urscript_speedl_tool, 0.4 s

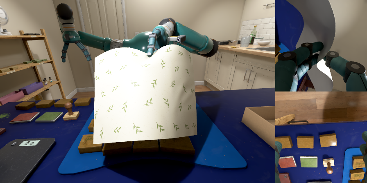R -359 101 764, 0 100 0, 100 0 -1, 126, tips 0 -75 146, 12 74 147, -12 74 147. L 36 54 391, -37 32 -87, -14 -95 -29, 0, tips 0 5 147, 12 -4 147, -12 -6 148. Camera 1179, -3 39 92, 100 6 0

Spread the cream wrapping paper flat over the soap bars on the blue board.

speedl(in_tool([0.000, 0.000, 0.000, 0.00, 0.00, 0.00]), a=5) # right
rq_move(0) # right
set_thumb([0.000, 0.000, 0.000]) # right
set_index([0.000, 0.000, 0.000]) # right
set_middle([0.000, 0.000, 0.000]) # right
speedl(in_tool([-0.117, -0.101, 0.008, 0.13, -0.03, -0.06]), a=5) # left
rq_move(255) # left
set_thumb([0.000, 0.000, 0.000]) # left
set_index([0.000, 0.000, 0.000]) # left
set_middle([0.000, 0.000, 0.000]) # left
